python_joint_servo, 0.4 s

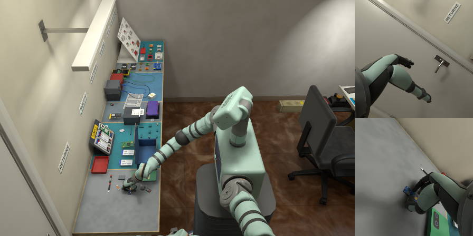R joints 37 23 -51 72 29 -67 79, 531 -128 -1, 0 0 -100, 100 -7 0, 7, tips 14 24 90, 15 51 92, 6 37 62. L joints 44 124 -58 135 6 -26 112, 424 396 395, 56 5 -82, -82 17 -55, 81, tips 13 10 103, 18 -89 104, 3 -89 105. Torso joints 365. Base. Camera 260 875 1450, 0 -75 -66, -100 1 0
right.servo_j([0.648, 0.407, -0.896, 1.256, 0.513, -1.175, 1.378])
right.gripper.move(0.007)
right.move_thumb(0.014, 0.024, 0.090)
right.move_index(0.015, 0.051, 0.092)
right.move_middle(0.006, 0.037, 0.062)
left.servo_j([0.774, 2.164, -1.013, 2.360, 0.107, -0.449, 1.960])
left.gripper.move(0.081)
left.move_thumb(0.013, 0.010, 0.103)
left.move_index(0.018, -0.089, 0.104)
left.move_middle(0.003, -0.089, 0.105)
torso.move(0.365)
base.move(0.000, 0.000, 0.000)

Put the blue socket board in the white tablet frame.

right.servo_j([0.647, 0.411, -0.891, 1.274, 0.520, -1.192, 1.380])
right.gripper.move(0.000)
right.move_thumb(0.015, 0.029, 0.088)
right.move_index(0.016, 0.046, 0.090)
right.move_middle(0.006, 0.037, 0.057)
